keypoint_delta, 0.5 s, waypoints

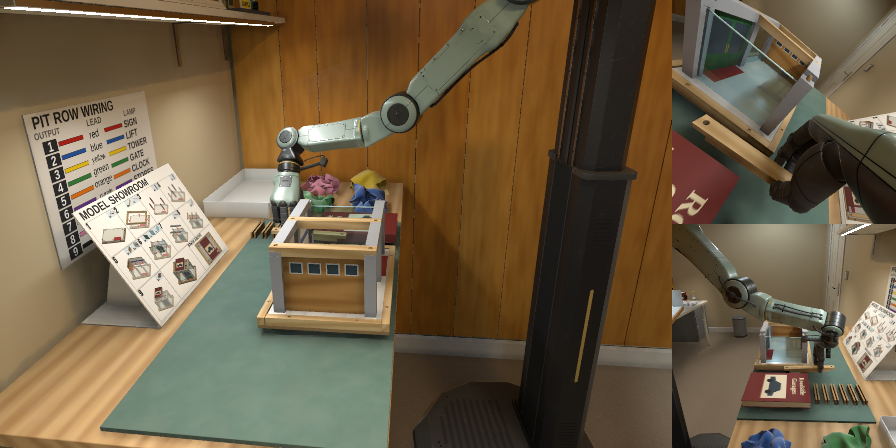R -138 510 1298, 0 100 0, -14 0 -99, 18, tips 20 36 149, 31 73 150, 9 73 150, -13 50 69. Base. Camera 581, -1 36 93, 100 3 0

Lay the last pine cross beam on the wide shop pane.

R497453494500500484504500513t503526491i498488496m498488495r500502499
